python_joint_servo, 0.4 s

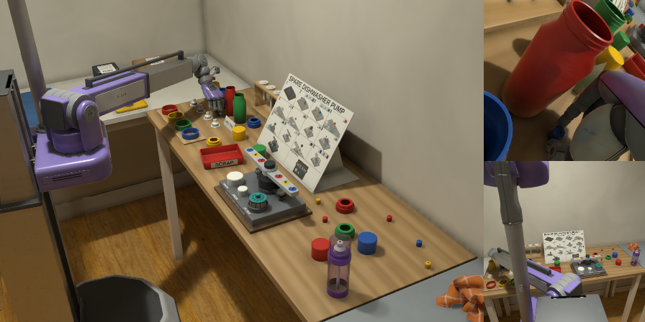R joints -46 82 284 -33 -99 116, 632 442 860, 0 0 -100, 33 -95 0, 4, tips 16 31 122, 16 63 122, 6 36 86, -9 31 79, -18 32 70. Torso joints 662. Base. Camera 177 -1680 1856, 22 84 -50, 96 -28 -5
arm.servo_j([-0.795, 1.439, 0.284, -0.580, -1.732, 2.025])
arm.gripper.move(0.004)
arm.move_thumb(0.016, 0.031, 0.122)
arm.move_index(0.016, 0.063, 0.122)
arm.move_middle(0.006, 0.036, 0.086)
arm.move_ring(-0.009, 0.031, 0.079)
arm.move_little(-0.018, 0.032, 0.070)
torso.move(0.662)
base.move(0.000, 0.000, 0.000)

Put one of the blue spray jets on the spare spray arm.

arm.servo_j([-0.795, 1.437, 0.283, -0.579, -1.729, 2.026])
arm.gripper.move(0.000)
arm.move_thumb(0.015, 0.037, 0.122)
arm.move_index(0.015, 0.065, 0.123)
arm.move_ring(-0.009, 0.031, 0.077)
arm.move_little(-0.018, 0.032, 0.071)
